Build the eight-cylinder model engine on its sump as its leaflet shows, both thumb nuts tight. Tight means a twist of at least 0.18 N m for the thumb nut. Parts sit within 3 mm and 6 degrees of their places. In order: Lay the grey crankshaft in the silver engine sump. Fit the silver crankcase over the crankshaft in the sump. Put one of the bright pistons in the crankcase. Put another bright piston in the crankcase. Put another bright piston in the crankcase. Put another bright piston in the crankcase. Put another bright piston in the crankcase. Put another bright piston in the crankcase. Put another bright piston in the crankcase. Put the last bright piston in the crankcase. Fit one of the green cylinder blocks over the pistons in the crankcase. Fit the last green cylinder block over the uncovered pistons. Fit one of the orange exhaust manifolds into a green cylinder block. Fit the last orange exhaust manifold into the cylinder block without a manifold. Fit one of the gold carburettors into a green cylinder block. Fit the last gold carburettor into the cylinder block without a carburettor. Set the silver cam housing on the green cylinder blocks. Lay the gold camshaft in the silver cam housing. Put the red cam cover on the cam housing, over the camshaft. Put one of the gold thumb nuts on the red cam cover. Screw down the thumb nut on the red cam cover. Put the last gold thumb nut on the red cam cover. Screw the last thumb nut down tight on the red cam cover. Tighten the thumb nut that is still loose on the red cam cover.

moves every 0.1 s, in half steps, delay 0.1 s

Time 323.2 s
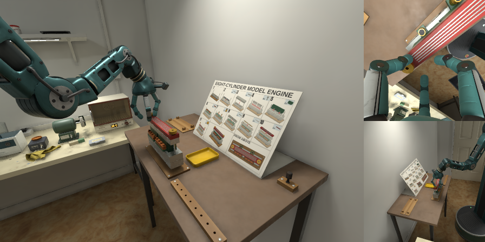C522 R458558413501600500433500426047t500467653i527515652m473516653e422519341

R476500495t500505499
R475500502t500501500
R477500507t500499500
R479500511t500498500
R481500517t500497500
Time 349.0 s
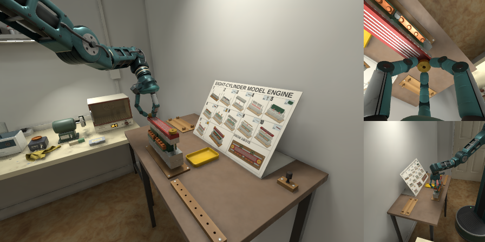C522 R459558422499600500427499568028t500477652i518510651m481511652e429491373

R499500498500390500500
R499500498502390499500
R501502497502392499500
R501502497500392500500t500501500
R502500499500392500500
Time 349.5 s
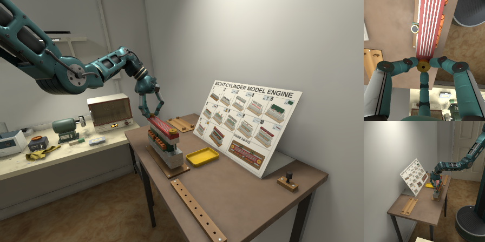C522 R459558422499600500402499479027t500477652i518510651m481511652e423509357

R500500500502390499500m499501500
R500500500502398499500
R500500500502434499500
R502500499502474499500
hold
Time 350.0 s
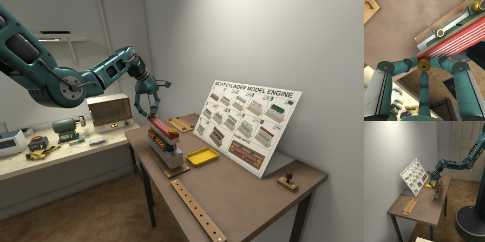C522 R459558422500600500445500416028t500477652i518510651m480512652e425515348

R500500500
Rt500502500i500500501m502499500
Rt500504500i501500501m504498500
R500500500500504500500t500502500i502501501
R500500500500516500500t500499500m504498500
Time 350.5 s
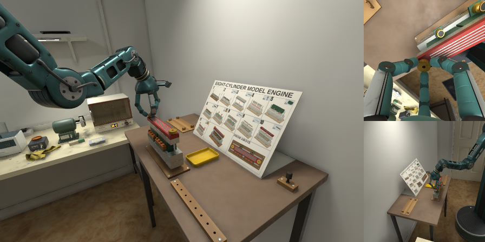C522 R460558422500600500445500416026t500478653i519511652m482511652e425515347

R499500498498532501500t500505498i495497498m505497498
R499500498498560501500t500514494i484491492m515491492
R500502500500584500500t500516493i483490491m516491490
R500500500500596500500t500513494i488493494m513492493
R500500500499598498500t500515493i485491492m515491491
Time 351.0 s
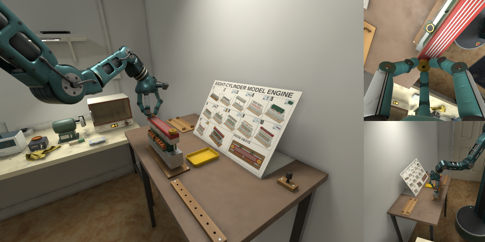C522 R459558422500600500413500451022t500479652i516509651m484509652e424513351

R500500500499600498500t500517492i483490491m518489489
R500500500498598501500t500519491i480488489m521487487
R500498500500600500500t500521489i479487487m524485484
R500500500498600501500t500523488i476486484m526484482
R502498499500598500500m527484481
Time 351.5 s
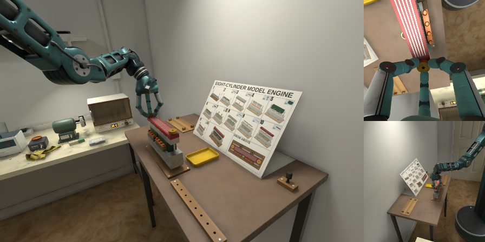C522 R459558422500600500406500535021t500480652i515508651m483510652e424504363

R502498499500592500500i477486485m526483482
R502498499500562500500i477486485m526483482
Ri478486485m526483482
Rm526483482
Ri476486484m526483482
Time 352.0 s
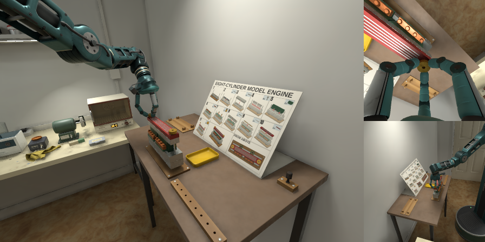C522 R459558422500600500437500577021t500480652i516509651m483510651e429490373

Rt500517491i481489488m520486487
Rt500505498i493496497m508495497
Rt500499500i499500500m500500501
Rt500498500i501500500m499500500
Rt500498500i501501500m499501499
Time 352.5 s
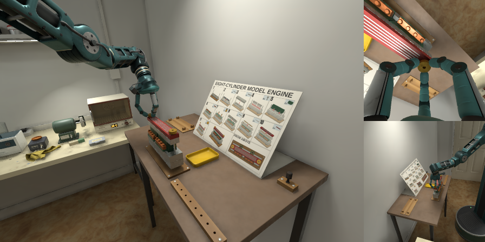C522 R460558422500600500437500577024t500479652i517510652m482511653e429490373

Rt500498500
Rm500500499
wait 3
R500500500500486500500
R500500500500466500500
R500500500500438500500
